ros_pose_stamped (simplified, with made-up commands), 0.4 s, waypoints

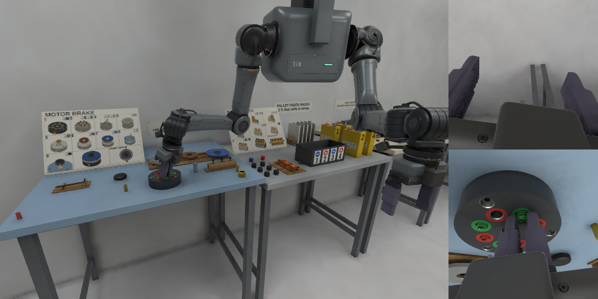R 117 -600 894, -24 -27 -93, 75 -66 0, 11. L 534 26 944, 0 0 -100, 0 -100 0, 94. Base. Camera 906 -497 1238, -94 16 -31, 17 99 0
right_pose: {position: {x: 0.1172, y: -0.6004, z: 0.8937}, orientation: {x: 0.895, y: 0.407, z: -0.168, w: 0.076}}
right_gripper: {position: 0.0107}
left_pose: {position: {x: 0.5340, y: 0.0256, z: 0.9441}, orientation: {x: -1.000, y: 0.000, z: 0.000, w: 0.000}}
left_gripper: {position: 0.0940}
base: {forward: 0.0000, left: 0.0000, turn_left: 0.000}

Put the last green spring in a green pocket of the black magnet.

right_pose: {position: {x: 0.1171, y: -0.6005, z: 0.8945}, orientation: {x: 0.895, y: 0.406, z: -0.165, w: 0.078}}
right_gripper: {position: 0.0257}
left_pose: {position: {x: 0.5335, y: 0.0253, z: 0.9443}, orientation: {x: -1.000, y: 0.000, z: 0.000, w: 0.000}}
